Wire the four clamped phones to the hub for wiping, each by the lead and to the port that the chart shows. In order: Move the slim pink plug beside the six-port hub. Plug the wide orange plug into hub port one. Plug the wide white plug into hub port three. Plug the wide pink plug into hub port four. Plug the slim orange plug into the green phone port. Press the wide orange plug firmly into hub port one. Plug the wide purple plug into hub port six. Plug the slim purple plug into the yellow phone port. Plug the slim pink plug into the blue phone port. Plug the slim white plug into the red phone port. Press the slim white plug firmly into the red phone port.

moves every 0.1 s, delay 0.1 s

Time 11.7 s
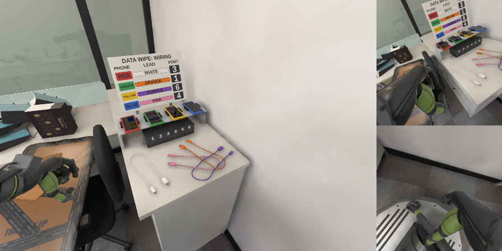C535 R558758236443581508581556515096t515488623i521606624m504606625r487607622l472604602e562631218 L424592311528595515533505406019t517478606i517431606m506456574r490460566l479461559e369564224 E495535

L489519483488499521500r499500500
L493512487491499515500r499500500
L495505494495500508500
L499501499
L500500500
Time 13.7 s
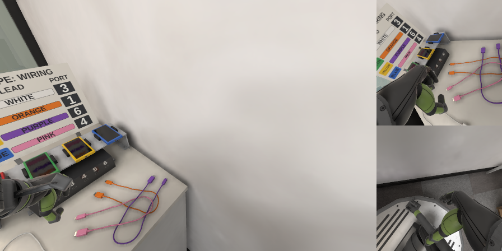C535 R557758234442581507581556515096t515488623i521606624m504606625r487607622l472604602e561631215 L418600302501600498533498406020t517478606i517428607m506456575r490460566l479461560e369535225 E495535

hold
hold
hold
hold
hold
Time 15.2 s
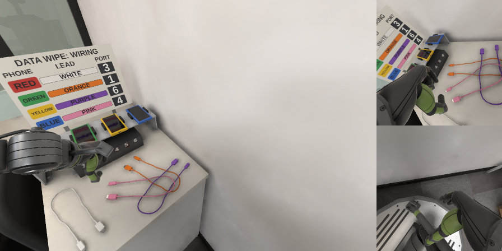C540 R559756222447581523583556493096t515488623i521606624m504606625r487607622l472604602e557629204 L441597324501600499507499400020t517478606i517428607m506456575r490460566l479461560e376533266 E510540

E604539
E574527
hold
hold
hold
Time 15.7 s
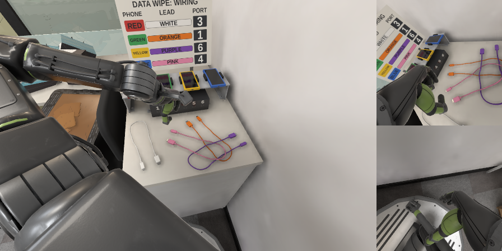C550 R551752201462581544571556458096t515488623i521606624m504606625r487607622l472604602e542626184 L489594343500600499463499407020t517478606i517428607m506456575r490460566l479461560e405530319 E536550

hold
hold
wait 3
L499499501
L496499504501498500500
L493500506502497500500e491522497
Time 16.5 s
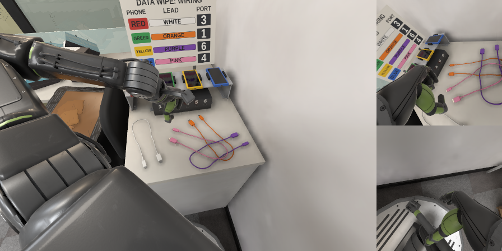C550 R550752200462581544571556457096t515488623i521606624m504606625r487607622l472604602e541626184 L490594344500600499462499407020t517478606i517428607m506456575r490460566l479461560e405530320 E537550

L491500506502497500500e488533495
L491502506502497500500e490540495
L493503505e494545497
L496505503500498501500e499549498
L500506501e506550500
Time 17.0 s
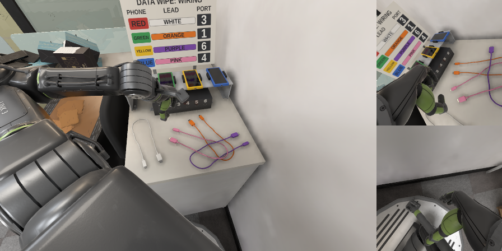C550 R550752200462582544571556457096t515488623i521606624m504606625r487607622l472604602e541626184 L486595347500600501467501406020t517478606i517428607m506456575r490460566l479461560e401549318 E537550

L505506498500501500500e511548500
L508506496499502500500e515545501
L510504495499503501500e518539503
L511502496499503501500e518529505
L510502496499502500500e514521503
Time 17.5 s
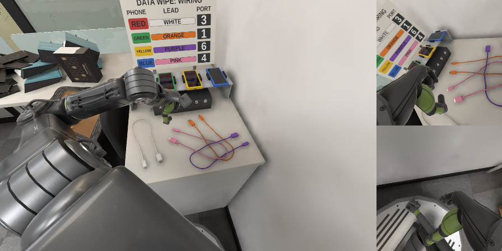C550 R550752200462581544571556457096t515488623i521606624m504606625r487607622l472604602e542626184 L489598345500600500464500407020t517478606i517428607m506456575r490460566l479461560e407574318 E537550

L506501497499501500500e509514501
hold
L502499500
hold
hold
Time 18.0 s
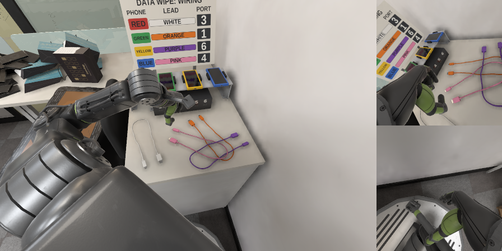C550 R550752200462581544571556457096t515488623i521606624m504606625r487607622l472604602e541626184 L491599344500600499462499407020t517478606i517428607m506456575r490460566l479461560e411580319 E537550

hold
hold
hold
L502499499
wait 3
L499508506502500500500t500502500i500498500
L498519514504500499500
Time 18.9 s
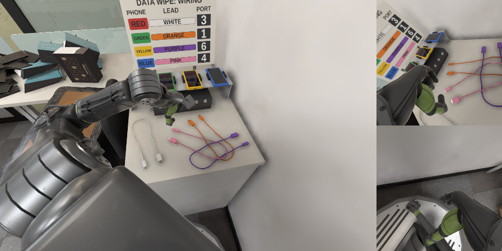C550 R550752200462581544571556457096t515488623i521606624m504606625r487607622l472604602e541626184 L491599345500600499462499407020t517478606i517428607m506456575r490460566l479461560e411581318 E537550

L498529519509501497500
L497536522513501495500
L496543522504500499500
L497547520492500503500
L500541515490500503500
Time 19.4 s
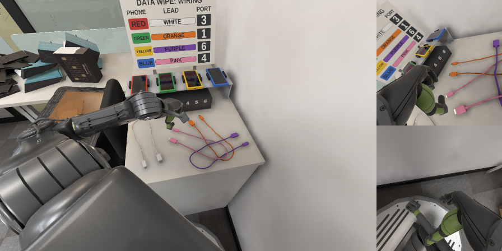C550 R550752200462581544571556457096t515488623i521606624m504606625r487607622l472604602e542626185 L489616355503600509462510408023t517480606i517427607m506456575r490460566l479461560e405585309 E537550

L500531508494499502500
L500517502
hold
hold
hold
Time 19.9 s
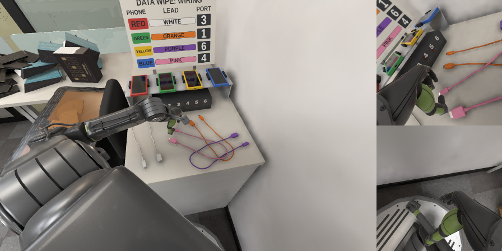C550 R550752200462581544571556457096t515488623i521606624m504606625r487607622l472604602e542626184 L488630358500600499462499407023t517480606i517427607m506456575r490460566l479461560e407589308 E537550

L502500499500501500500
L503501497
L503503495
L503505495
L503506497499501499500
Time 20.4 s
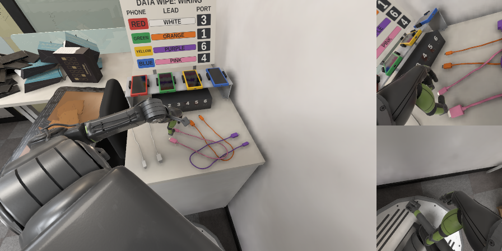C550 R550752200462582544571556457096t515488623i521606624m504606625r487607622l472604602e541626184 L489632357500600499462499408023t517480606i517427607m506456575r490460566l479461560e408590307 E537550

L502506499
L501505500500500500500
L501504499
L501502499
hold
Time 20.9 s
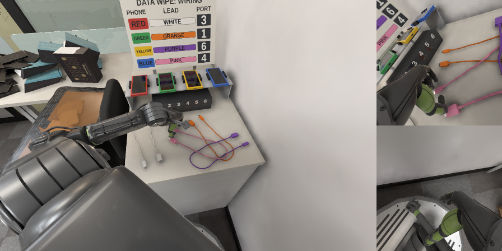C550 R550752200462582544571556457096t515488623i521606624m504606625r487607622l472604602e541626184 L489635356500600499461499408023t517480606i517427607m506456575r490460566l479461560e408591307 E537550

hold
hold
L501501500
L501502500
L501503500
L501503500
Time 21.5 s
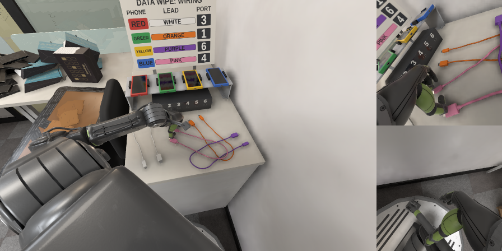C550 R550752200462581544571556457096t515488623i521606624m504606625r487607622l472604602e541626184 L489635356500600499461499408023t517480606i517427607m506456575r490460566l479461560e408591306 E537550

L501499500
hold
hold
hold
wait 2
L503501499t500495500i500505500
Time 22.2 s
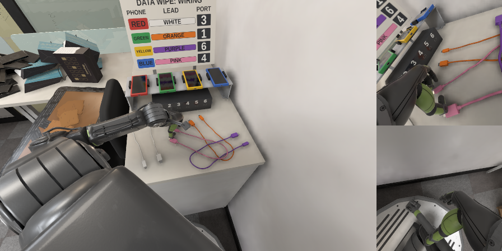C550 R550752200462581544571556457096t515488623i521606624m504606625r487607622l472604602e541626184 L489635356500600499461499408023t516480606i517427607m506456575r490460566l479461560e408592306 E537550

L504503499
L503503499t501495500i500505500
Li501505500
Li501505500
Lt502497500i501505500
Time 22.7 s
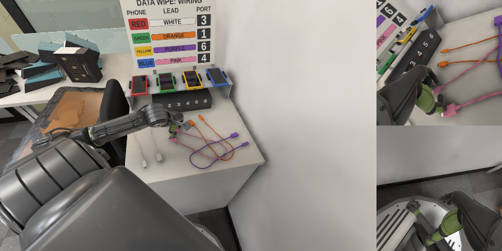C550 R550752200462581544571556457096t515488623i521606624m504606625r487607622l472604602e542626185 L490636356500600498461499408016t516476606i517433608m506456575r490460566l479461560e409592307 E537550

Lt501496500i500505500
L501503499i500505500
Lt501496500i500505500
Lt502496500i501505500
Lt502496500i501505500
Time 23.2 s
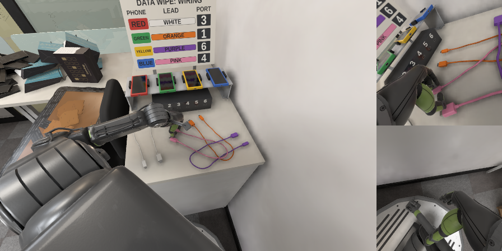C550 R550752200462581544571556457096t515488623i521606624m504606625r487607622l472604602e541626185 L490636356500600498461499408008t516471606i518441608m506456574r490460566l479461560e408592307 E537550

Lt501496500i500505500
Lt500496500i500505500
Lt500501500i500501500
Lt501494497i502507495m500500498r500499498l500500498
Lt502486493i503514490m500500497r500500497
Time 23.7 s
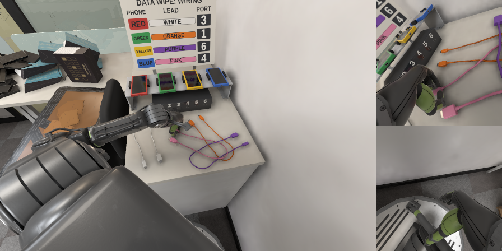C550 R550752200462581544571556457096t515488623i521606624m504606625r487607622l472604602e541626184 L490636356500600499461499408003t517468606i519444609m506456574r490460566l479461560e408593306 E537550

Lt503481490i504518487m500500497l501500497
Lt502482490m500500497r500500497l501499497
L501501500t502481489i504520486m500500497r500500497
L501497500m500500497r500500497l501500498
L501492500m500500497r500500497l500500498
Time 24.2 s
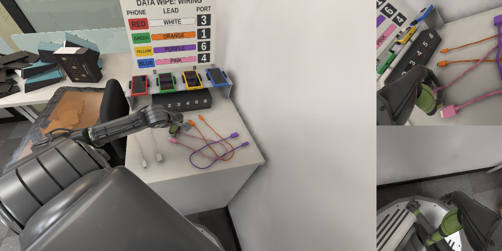C550 R550752200462581544571556457096t515488623i521606624m504606625r487607622l472604602e541626185 L490636356501600499461499408002t517467607i518443609m506456570r490460562l479460556e408593306 E537550

L502483501
L506475503i505520485m500500497r500499497l500500498
L515467507500504500500
L524462512500509501500m500500497r500499498l500499498
L533465518500514501500
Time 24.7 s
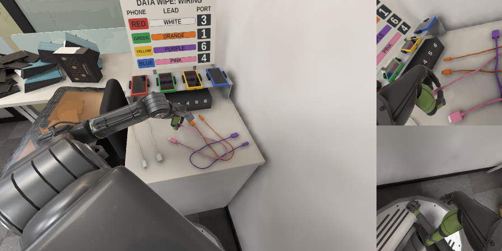C550 R550752200462581544571556457096t515488623i521606624m504606625r487607622l472604602e542626184 L494624358500600499457499410002t518467607i518444609m506456565r490459558l479460553e411590311 E537550

L539472522500517500500
L542478523500519500500m500499498r500499499l500499499
L543482524500521500500
L544486526500522500500
L544489527500522500500r499499499
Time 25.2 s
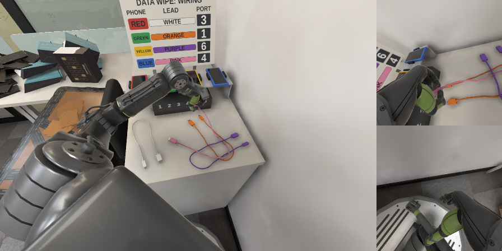C550 R550752200462582544571556457096t515488623i521606624m504606625r487607622l472604602e541626184 L518610372498600499426498433002t518467607i518444609m506455562r490458557l478459551e436590329 E537550

L544492528500522499500
L544494529501523499500
L542497530501523499500
L538500531501522500500
L528503528501518500500
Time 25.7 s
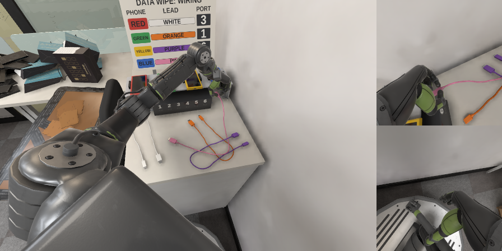C550 R550752200462582544571556457096t515488623i521606624m504606625r487607622l472604602e541626184 L541607388497600499404497471002t518467607i518444609m506455562r489458556l478459551e463582338 E537550

L518505522501512499500
L507504513501506499500
L501501504
hold
hold
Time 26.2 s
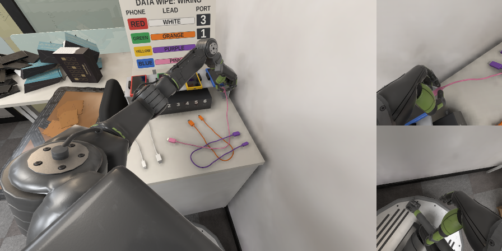C550 R550752200462581544571556457096t515488623i521606624m504606625r487607622l472604602e541626184 L545609394497600500402497482002t518467607i518444609m506455562r489458556l478459551e472577340 E537550

hold
hold
L499499498
hold
hold
hold
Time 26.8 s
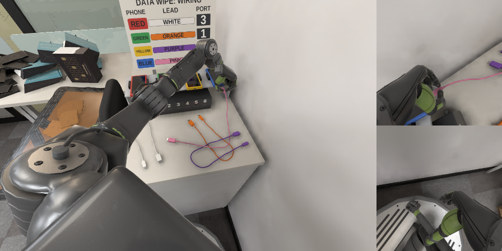C550 R550752200462581544571556457096t515488623i521606624m504606625r487607622l472604602e541626184 L545609394497600500402497482002t518467607i518444609m506455562r489458556l478459551e471577339 E537550

hold
hold
hold
L498498497 B502500500
L496498495 B505499500
L494499494 B508499500
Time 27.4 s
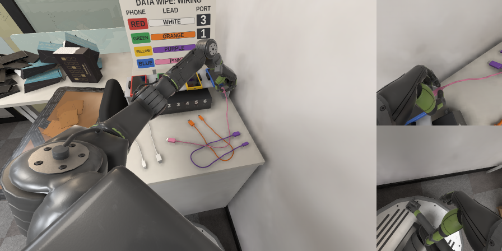C550 R550752200462581544571556457096t515488623i521606624m504606625r487607622l472604602e541626184 L545609394497600500402498482002t518467607i518444609m506455562r489458556l478459551e471578340 E537550

L494500492 B511498500
L492500491t500481487i505520484r500499500 B513498500
L492499491 B513498500
L493498491 B512498500
L493498492 B510498500
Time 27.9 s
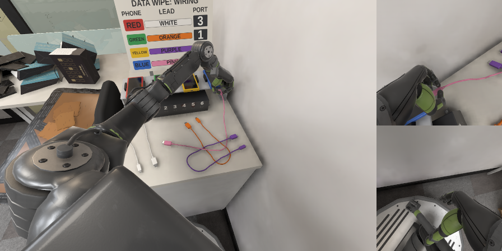C550 R550752200462581544571556457096t515488623i521606624m504606625r487607622l472604602e541626184 L540609390497600500402498482002t518467607i518444609m506455562r490457556l478459551e464581339 E537550

L495498493 B507499500
L497498496
hold
hold
hold
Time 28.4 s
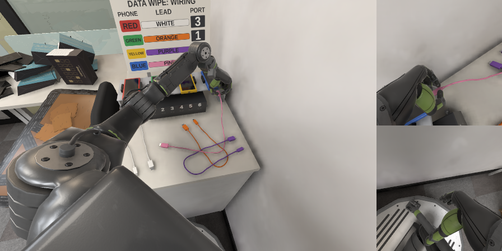C550 R550752200462581544571556457096t515488623i521606624m504606625r487607622l472604602e541626184 L538609388498600500402498482002t518467607i518444609m506455562r490457556l478459551e462582338 E537550

hold
hold
hold
hold
L499497501497500501500
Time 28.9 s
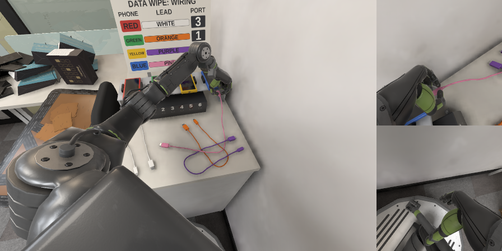C550 R550752200462582544571556457096t515488623i521606624m504606625r487607622l472604602e541626184 L539609388498600500402498482002t518467607i518444609m506455562r490457556l478459551e462582338 E537550

L499495504495501502500
L499495505495501503500
L500497504496501502500
hold
hold
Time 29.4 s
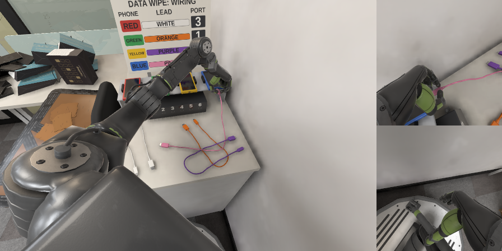C550 R550752200462581544571556457096t515488623i521606624m504606625r487607622l472604602e541626184 L538608390494600492402493484002t518467607i518444609m506455562r490457556l478459551e467578340 E537550

L499498499
L499498499
hold
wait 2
L500498498
hold
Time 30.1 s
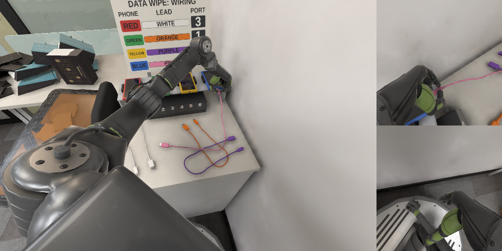C550 R550752200462581544571556457096t515488623i521606624m504606625r487607622l472604602e541626184 L538608390494600493402493484002t518467607i518444609m506455562r490457556l478459551e467578340 E537550

hold
L500498499
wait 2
L500499500499499500500
L500500500
L500500500
